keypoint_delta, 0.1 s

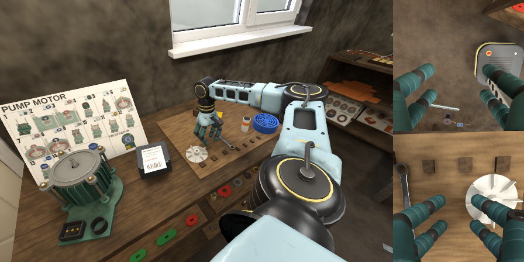R 51 496 531, 8 99 -12, -85 0 -53, 29, tips 19 -23 131, 19 23 131, -19 23 131, -19 -23 131. L -440 327 -256, 0 100 0, 59 0 80, 56, tips 19 36 131, 19 -36 131, -19 -37 131, -19 36 131. Base. Head -53 41. Camera 569, 0 65 76, 100 0 0

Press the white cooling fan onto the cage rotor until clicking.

R485494487499499491507499495t500500500i500500500m500500500r500500500 L500500500497500497503500504t500500500i500500500m500500500r500500500 B500500500 E501500
